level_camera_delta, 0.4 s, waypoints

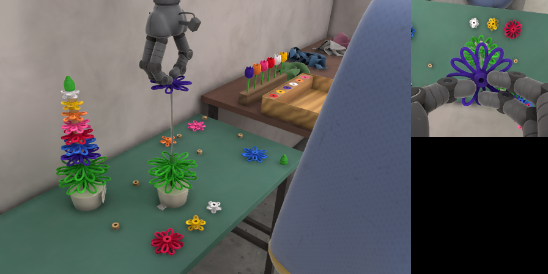R -79 311 836, 1 100 0, -59 0 -81, 8, tips 0 -16 159, 15 19 161, -15 9 159. Camera 674, 1 49 87, 100 -3 0

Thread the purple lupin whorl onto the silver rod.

R501520501500501501492t500503498i500495498m500500500
